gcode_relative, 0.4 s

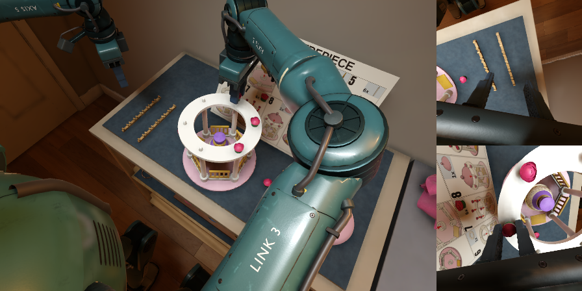R 544 -9 203, 0 0 -100, -100 -8 0, 22. L 436 305 180, 0 0 -100, 50 87 0, 51. Base. Camera 168 -213 647, 43 30 -85, 57 -82 0

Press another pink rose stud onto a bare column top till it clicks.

T1 G91 G1 X-0.1 Y-0.2 Z-6.9 A0.0 B0.0 C0.0 S16.0
